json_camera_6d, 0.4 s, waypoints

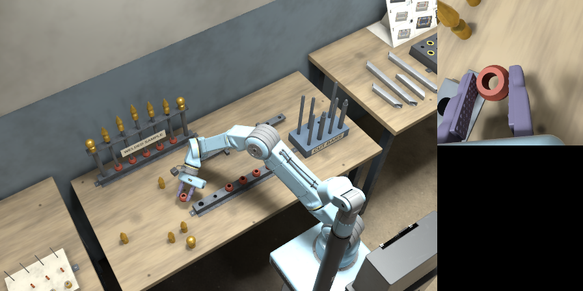R -150 191 1762, -36 93 3, -88 -35 32, 33. Base. Camera 1562, -6 -61 -79
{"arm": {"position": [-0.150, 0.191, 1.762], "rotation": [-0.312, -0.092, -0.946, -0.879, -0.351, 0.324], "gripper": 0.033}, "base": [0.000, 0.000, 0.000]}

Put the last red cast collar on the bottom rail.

{"arm": {"position": [-0.064, 0.156, 1.772], "rotation": [-0.221, -0.070, -0.973, -0.948, -0.218, 0.231], "gripper": 0.000}, "base": [0.000, 0.000, 0.000]}
